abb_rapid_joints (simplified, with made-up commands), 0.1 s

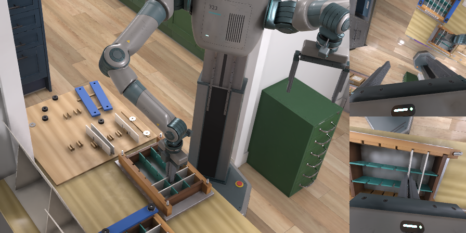R joints 77 17 -113 87 77 -63 -69, 585 -62 910, 0 0 -100, 59 81 0, 3. L joints 138 48 -120 92 -60 97 -143, 576 360 1454, 0 0 -100, 0 -100 0, 128. Torso joints 923. Base. Camera 1837 225 2320, -74 -17 -65, -28 96 7
T_ROB_R: MoveAbsJ [76.9,17.5,-113.3,86.9,77.2,-62.8,-68.5], v10, fine, tool0;
T_ROB_R: g_MoveTo 3.3;
T_ROB_L: MoveAbsJ [138.0,47.8,-120.2,91.7,-59.6,97.0,-142.6], v10, fine, tool0;
T_ROB_L: g_MoveTo 128.0;
Set_torso [923.1];
Set_base [0.0,0.0,0.0];

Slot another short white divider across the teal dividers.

T_ROB_R: MoveAbsJ [76.8,17.4,-113.4,86.8,77.2,-62.8,-68.5], v20, fine, tool0;
T_ROB_R: g_MoveTo 15.4;
Set_base [0.0,-0.1,0.0];
